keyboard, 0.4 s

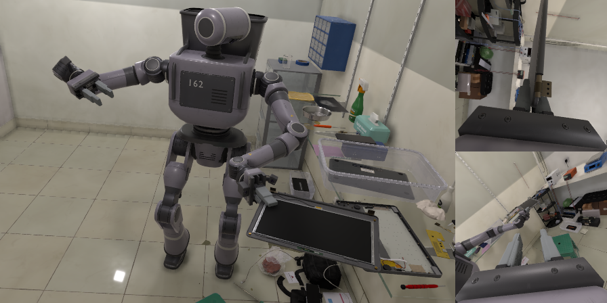R -367 388 1088, 81 21 -55, -59 37 -72, 38. L 168 545 779, 40 -1 -92, -6 -100 -2, 10. Camera 645, 4 45 89, 100 -9 0

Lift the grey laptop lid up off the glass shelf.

R> a37 f14 s14 i8 e12 l7 L> a83 r10 w9 e16 x10
